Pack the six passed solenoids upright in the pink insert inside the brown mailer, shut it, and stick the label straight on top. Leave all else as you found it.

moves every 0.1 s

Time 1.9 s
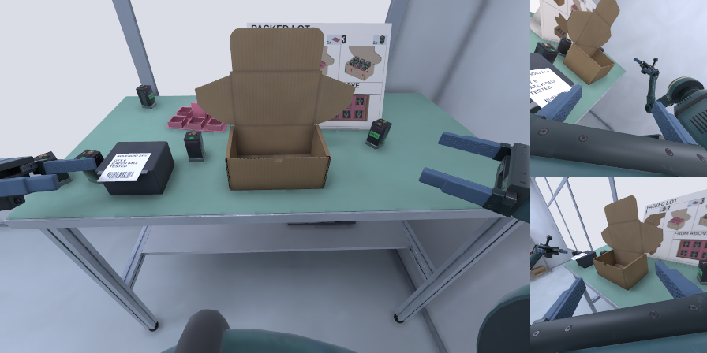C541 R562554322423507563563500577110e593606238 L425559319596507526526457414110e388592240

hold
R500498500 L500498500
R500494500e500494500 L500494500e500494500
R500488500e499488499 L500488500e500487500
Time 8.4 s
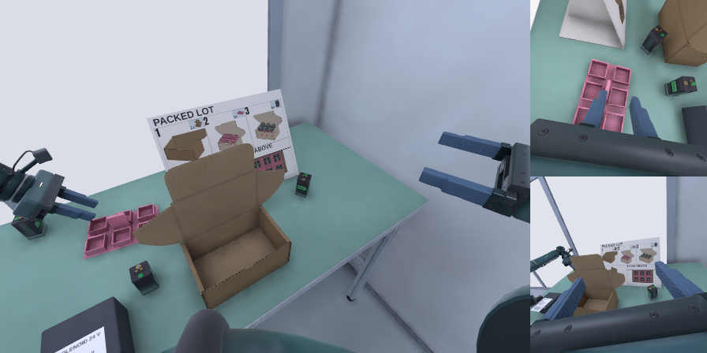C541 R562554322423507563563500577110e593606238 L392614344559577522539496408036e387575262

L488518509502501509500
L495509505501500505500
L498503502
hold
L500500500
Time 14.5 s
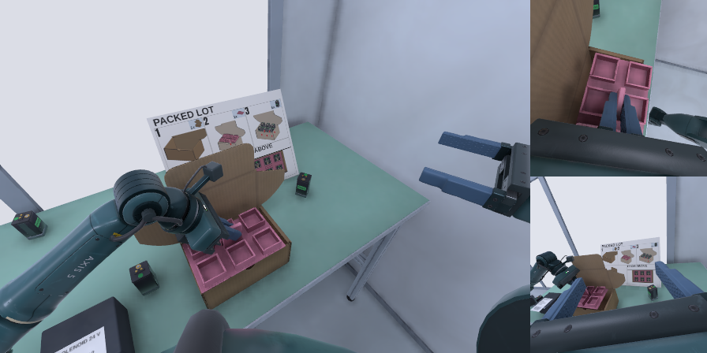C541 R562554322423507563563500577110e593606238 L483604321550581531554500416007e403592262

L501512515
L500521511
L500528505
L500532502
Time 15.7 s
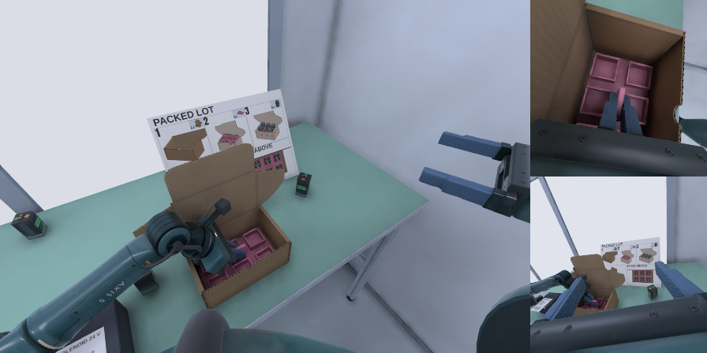C541 R562554322423507563563500577110e593606238 L484631326549581532554500416007e405599255

hold
L500500500499500500515
hold
L500500500500500500500
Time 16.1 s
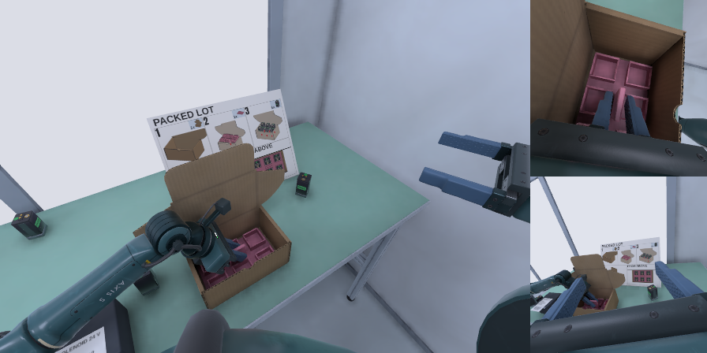C541 R562554322423507563563500577110e593606238 L484631326550581531554499416022e405599255

hold
L500500500
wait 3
L500498500
L500490500
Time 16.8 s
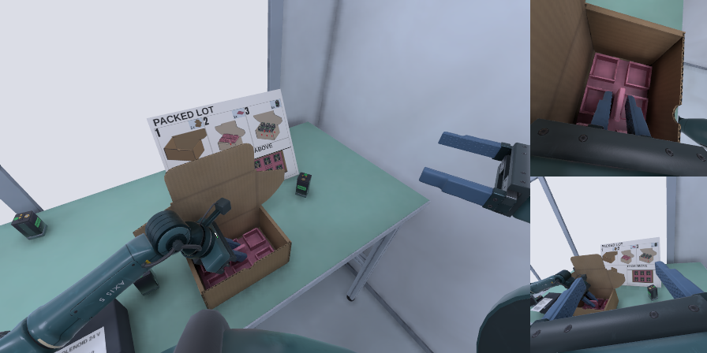C541 R562554322423507563563500577110e593606238 L484630326550581532554500416022e405599255

L500479501
L499465500e499493510
L496457498500499500540
L485462488499496501540
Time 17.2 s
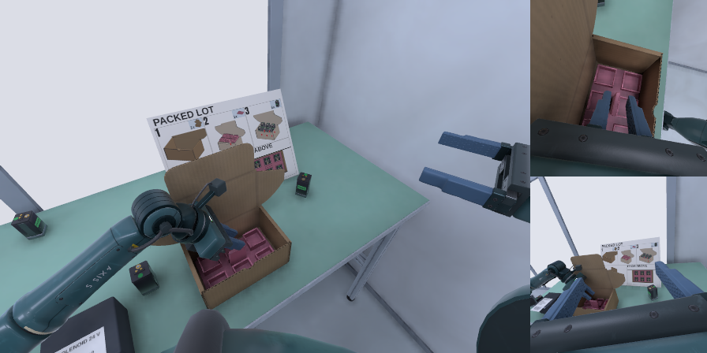C542 R562554322423507563563500577110e593606238 L482615325549581533555500417029e404596258

L471475477498494503539
L462489469497492503500
L458499465496491503500
L457504464496491503500
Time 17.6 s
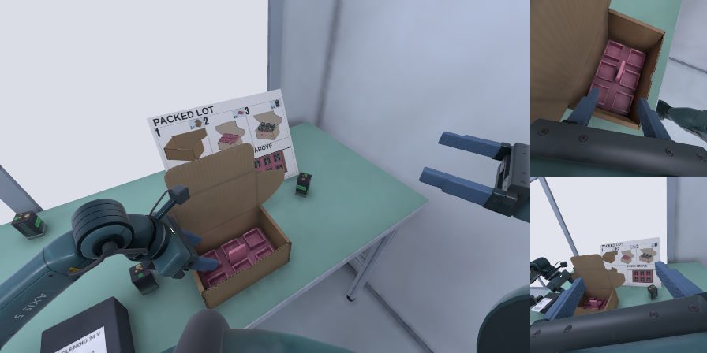C541 R562554322423507563563500577110e593606238 L466611312541584534565499424064e392592249

L455505465497491504500
L452505470497489504500
L449504476498487503500
L446504485498486502500
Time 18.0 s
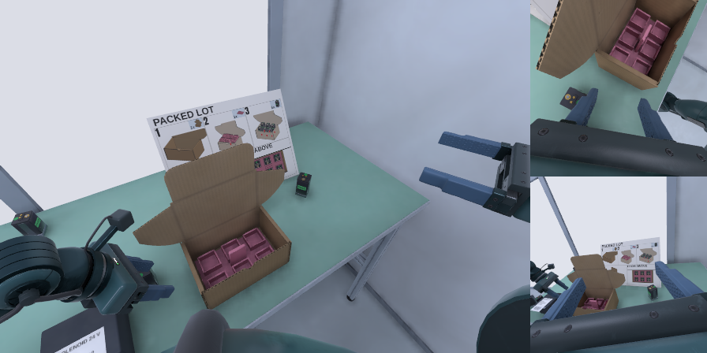C541 R562554322423507563563500577110e593606238 L445612300531587538577500436064e378583229

L445504493499486502500
L443504501500484501500
L443503507501484501500
L444502512502484501500
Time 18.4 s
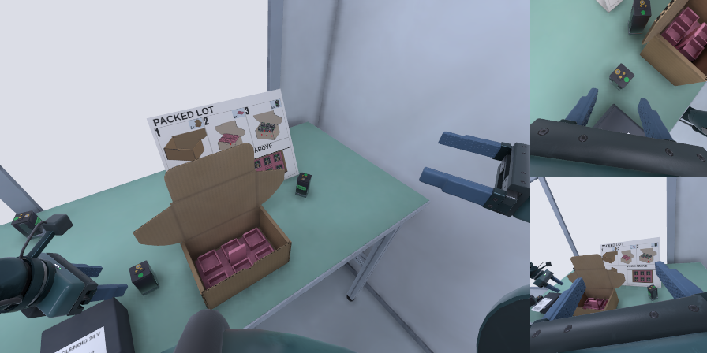C541 R562554322423507563563500577110e593606238 L421613301521587544590501456064e369567215

L445502516502483501500
L446502519502483501500
L446502521502483500500
L448502522503484500500
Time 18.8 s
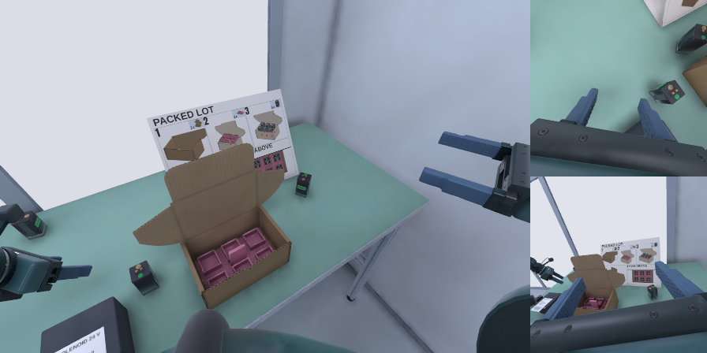C541 R562554322423507563563500577110e593606238 L398614309509586551598502479064e367559211

L448502524503484500500
L449502526503484500500
L450501528503484500500
L451501528503484501500
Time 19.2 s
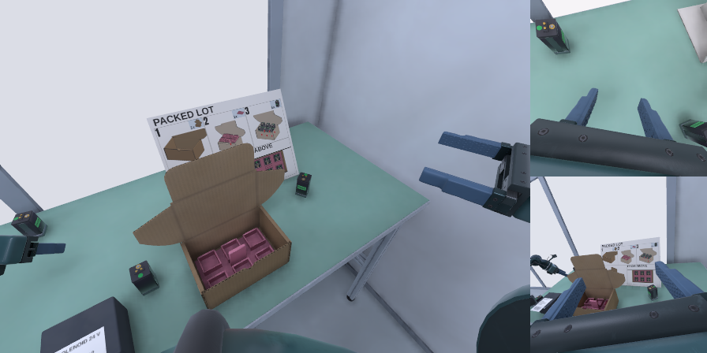C541 R562554322423507563563500577110e593606238 L375615321497583555600502503064e368564215

L451502528503484501500
L450502528504483500500
L451502527504484500500
L453501526503485501500
